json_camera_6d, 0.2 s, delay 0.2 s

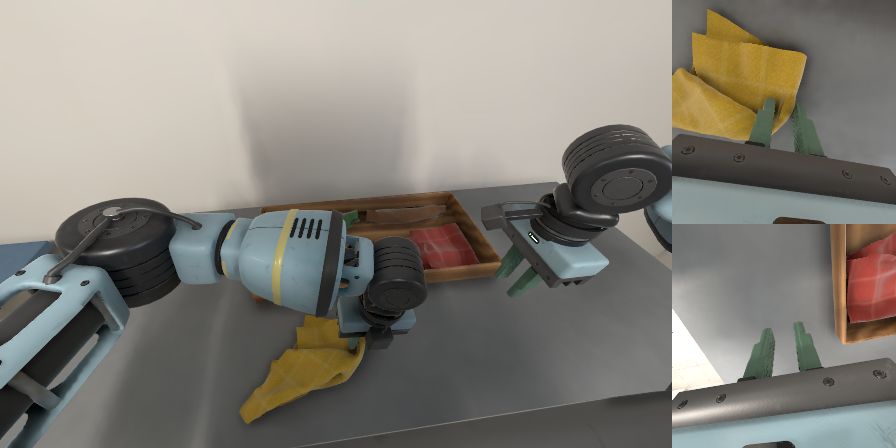R 280 91 406, -1 71 71, -12 -70 70, 24. L 46 212 460, -14 72 68, 98 2 18, 22. Base. Head -7 45. Camera 511, 0 -71 -70
{"right": {"position": [0.280, 0.091, 0.406], "rotation": [-0.992, 0.082, -0.091, -0.122, -0.701, 0.703], "gripper": 0.024}, "left": {"position": [0.046, 0.212, 0.460], "rotation": [-0.117, -0.695, 0.710, 0.983, 0.019, 0.181], "gripper": 0.022}, "base": [0.000, 0.000, 0.000], "head": [-0.120, 0.779]}

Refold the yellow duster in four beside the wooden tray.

{"right": {"position": [0.280, 0.091, 0.406], "rotation": [-0.992, 0.082, -0.091, -0.122, -0.701, 0.703], "gripper": 0.024}, "left": {"position": [0.045, 0.212, 0.460], "rotation": [-0.118, -0.695, 0.710, 0.983, 0.018, 0.181], "gripper": 0.030}, "base": [0.000, 0.000, 0.000], "head": [-0.118, 0.779]}
